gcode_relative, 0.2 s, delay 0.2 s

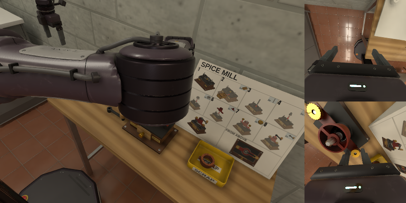R 450 -407 115, 0 0 -100, 81 -59 0, 35. L 456 270 213, 0 0 -100, 0 -100 0, 110. Base. Camera 41 -599 625, 61 39 -69, 59 -80 7

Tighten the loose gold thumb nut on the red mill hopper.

T1 G91 G1 X0.0 Y0.0 Z0.0 A0.0 B0.0 C0.0 S17.8
